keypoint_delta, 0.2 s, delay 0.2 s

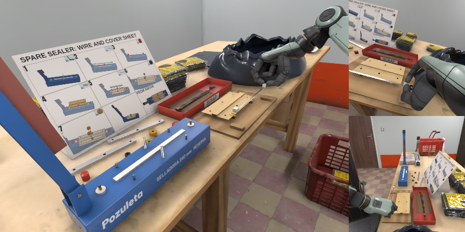R 295 294 714, -32 92 -23, -67 -5 74, 0, tips 22 41 129, 25 67 131, 8 54 76, -14 52 67. Base. Camera 352, -4 48 88, 100 9 0

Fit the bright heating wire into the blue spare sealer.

R476459519493497499499498492t501511495i501490494m500500500r500500500 B500500500
